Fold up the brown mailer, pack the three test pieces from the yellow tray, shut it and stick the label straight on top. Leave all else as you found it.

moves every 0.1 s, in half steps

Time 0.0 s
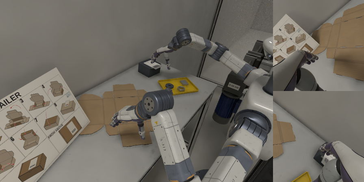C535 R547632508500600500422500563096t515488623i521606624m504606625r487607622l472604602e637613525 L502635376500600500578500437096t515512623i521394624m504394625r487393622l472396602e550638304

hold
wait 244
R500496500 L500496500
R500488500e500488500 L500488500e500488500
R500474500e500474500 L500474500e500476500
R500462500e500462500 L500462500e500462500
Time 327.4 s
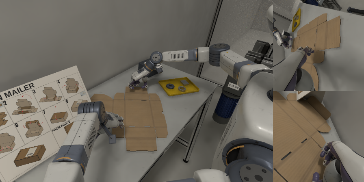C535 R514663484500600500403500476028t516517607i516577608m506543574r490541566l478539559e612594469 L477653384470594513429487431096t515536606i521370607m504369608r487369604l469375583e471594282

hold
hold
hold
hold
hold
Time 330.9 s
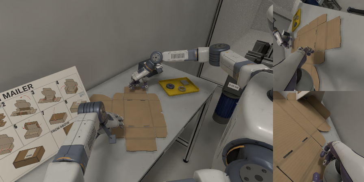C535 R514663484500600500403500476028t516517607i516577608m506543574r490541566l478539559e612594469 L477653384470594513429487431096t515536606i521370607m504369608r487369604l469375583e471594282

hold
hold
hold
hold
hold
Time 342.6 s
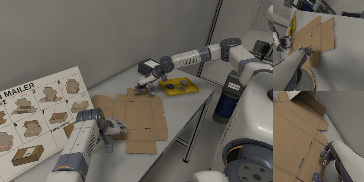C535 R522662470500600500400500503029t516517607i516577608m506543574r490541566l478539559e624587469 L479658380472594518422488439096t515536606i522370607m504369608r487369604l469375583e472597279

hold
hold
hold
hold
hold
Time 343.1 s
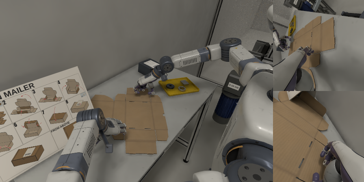C535 R522662470500600500400500503029t516517607i516577608m506543574r490541566l478539559e624587469 L479658380472594518422488439096t515536606i522370607m504369608r487369604l469375583e472597279

hold
hold
hold
hold
hold
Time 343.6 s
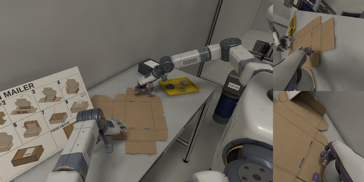C535 R522662470500600500400500503029t516517607i516577608m506543574r490541566l478539559e624587469 L479658380472594518422488439096t515536606i522370607m504369608r487369604l469375583e472597279

hold
hold
hold
hold
hold
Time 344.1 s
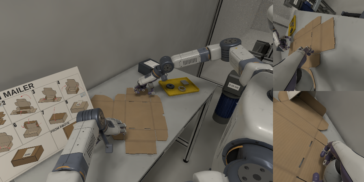C535 R522662470500600500400500503029t516517607i516577608m506543574r490541566l478539559e624587469 L479658380472594518422488439096t515536606i522370607m504369608r487369604l469375583e472597279

hold
hold
hold
hold
hold
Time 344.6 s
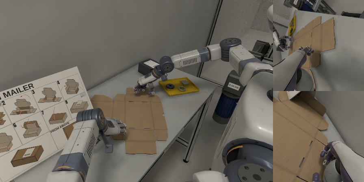C535 R522662470500600500400500503029t516517607i516577608m506543574r490541566l478539559e624587469 L479658380472594518422488439096t515536606i522370607m504369608r487369604l469375583e472597279

hold
hold
hold
hold
hold
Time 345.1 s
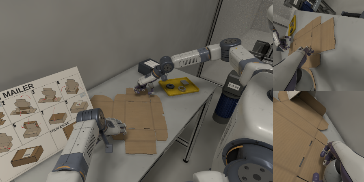C535 R522662470500600500400500503029t516517607i516577608m506543574r490541566l478539559e624587469 L479658380472594518422488439096t515536606i522370607m504369608r487369604l469375583e472597279

hold
hold
hold
hold
hold
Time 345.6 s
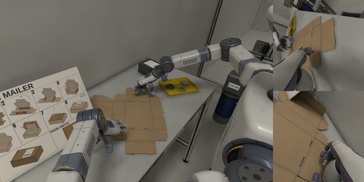C535 R522662470500600500400500503029t516517607i516577608m506543574r490541566l478539559e624587469 L479658380472594518422488439096t515536606i522370607m504369608r487369604l469375583e472597279

hold
hold
hold
hold
hold
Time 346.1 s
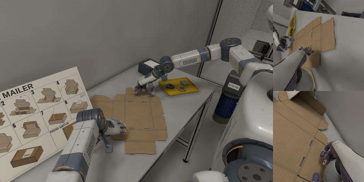C535 R522662470500600500400500503029t516517607i516577608m506543574r490541566l478539559e624587469 L479658380472594518422488439096t515536606i522370607m504369608r487369604l469375583e472597279

hold
hold
hold
hold
hold
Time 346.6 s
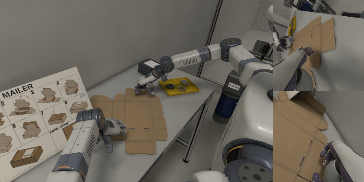C535 R522662470500600500400500503029t516517607i516577608m506543574r490541566l478539559e624587469 L479658380472594518422488439096t515536606i522370607m504369608r487369604l469375583e472597279

hold
hold
hold
hold
hold
hold
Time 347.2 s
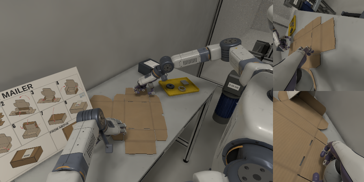C535 R522662470500600500400500503029t516517607i516577608m506543574r490541566l478539559e624587469 L479658380472594518422488439096t515536606i522370607m504369608r487369604l469375583e472597279

hold
hold
hold
hold
hold
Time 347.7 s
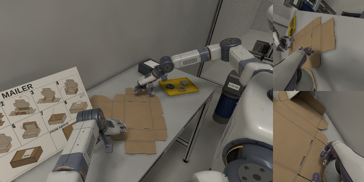C535 R522662470500600500400500503029t516517607i516577608m506543574r490541566l478539559e624587469 L479658380472594518422488439096t515536606i522370607m504369608r487369604l469375583e472597279

hold
hold
hold
hold
hold
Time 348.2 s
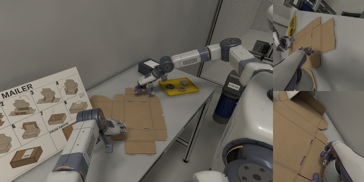C535 R522662470500600500400500503029t516517607i516577608m506543574r490541566l478539559e624587469 L479658380472594518422488439096t515536606i522370607m504369608r487369604l469375583e472597279

hold
hold
hold
hold
hold
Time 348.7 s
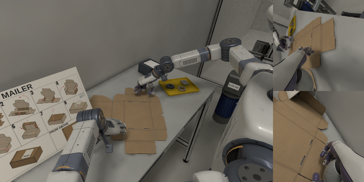C535 R522662470500600500400500503029t516517607i516577608m506543574r490541566l478539559e624587469 L479658380472594518422488439096t515536606i522370607m504369608r487369604l469375583e472597279

hold
hold
hold
hold
hold
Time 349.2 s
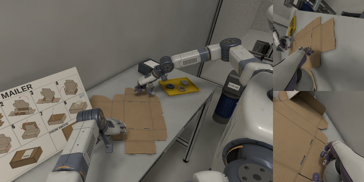C535 R522662470500600500400500503029t516517607i516577608m506543574r490541566l478539559e624587469 L479658380472594518422488439096t515536606i522370607m504369608r487369604l469375583e472597279

hold
hold
hold
hold
hold
